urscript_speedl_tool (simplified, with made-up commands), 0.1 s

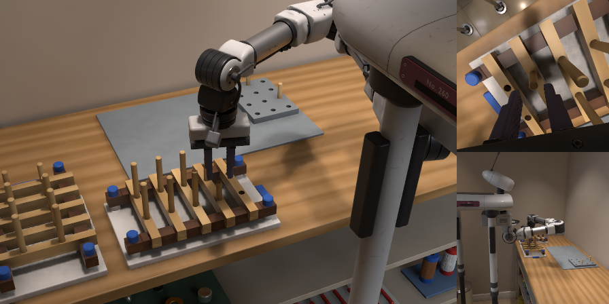R -18 732 994, 0 100 0, -99 0 -13, 29. Base. Camera 855, 0 57 82, 100 0 0

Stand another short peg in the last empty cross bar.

speedl(in_tool([-0.205, -0.094, -0.015, 0.00, 0.00, 0.00]), a=5)
rq_move(188)
set_base([0.000, 0.000, 0.00])
